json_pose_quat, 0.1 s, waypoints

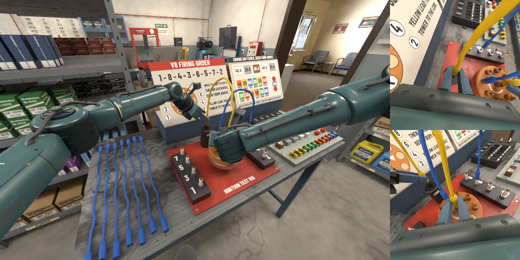R 520 -144 1037, 82 -24 -52, -28 -96 -1, 14. L 658 -81 1040, 29 -64 -71, -91 -41 0, 14. Base. Camera 118 -4 1343, 83 -4 -55, -5 -100 0
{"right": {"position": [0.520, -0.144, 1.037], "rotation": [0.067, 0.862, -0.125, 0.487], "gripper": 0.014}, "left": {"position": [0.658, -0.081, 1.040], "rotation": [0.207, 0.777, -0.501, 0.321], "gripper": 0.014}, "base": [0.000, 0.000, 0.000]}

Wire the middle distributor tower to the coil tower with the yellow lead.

{"right": {"position": [0.519, -0.143, 1.029], "gripper": 0.000}, "left": {"position": [0.658, -0.080, 1.029], "rotation": [0.206, 0.777, -0.501, 0.321], "gripper": 0.000}}
